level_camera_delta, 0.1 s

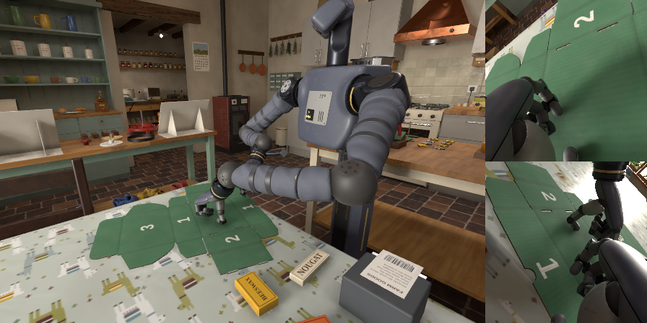R 19 406 848, -10 98 -15, -54 -18 -82, 33, tips 16 14 109, 15 80 110, 6 44 74, -10 40 66, -21 39 60. L -103 435 717, -1 100 0, 73 1 -69, 25, tips 16 -19 106, 16 -75 107, 6 -43 74, -10 -40 66, -21 -39 60. Base. Camera 433, 0 30 95, 100 1 0

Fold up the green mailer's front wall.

R497500499500500500501t500500500i500500500m500500500r500500500l501500500 L501509499500500499501t500500500i499499502m500500500l500500500 B500500500
